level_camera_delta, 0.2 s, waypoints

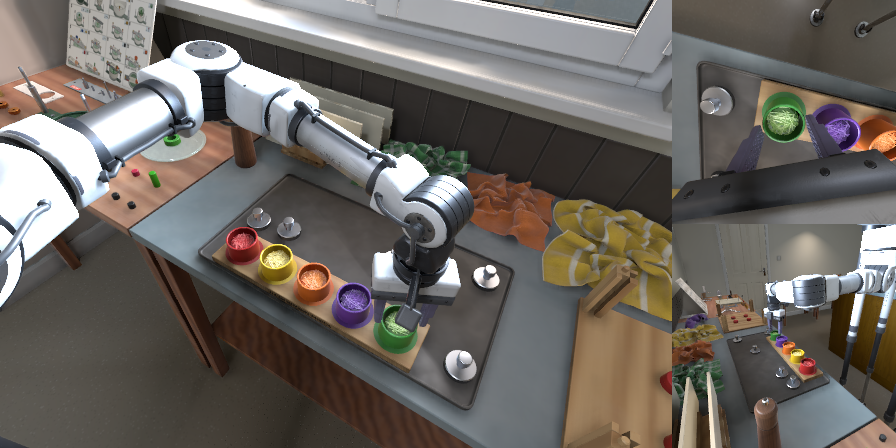R 119 496 288, -1 100 0, -100 -1 7, 59. Base. Camera 568, 3 72 70, 100 -4 0

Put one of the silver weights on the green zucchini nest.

R511492494 B500500500
